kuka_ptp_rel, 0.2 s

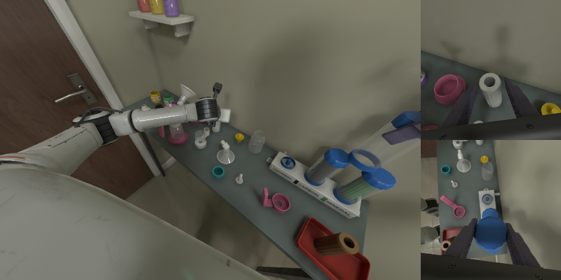R joints 119 57 -94 97 -66 89 -15, 481 -237 308, 18 29 -94, 85 -53 0, 58. L joints 60 39 -70 103 -158 80 73, 626 214 85, 72 16 -68, 21 -98 0, 60. Torso joints 389. Base. Camera 142 32 506, 61 27 -75, 40 -92 0

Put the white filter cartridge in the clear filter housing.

R: GRIP(47.9)
L: PTP_REL {A1 -0.45, A2 -1.00, A3 -0.27, A4 -3.90, A5 -0.61, A6 -3.01, A7 -0.78}
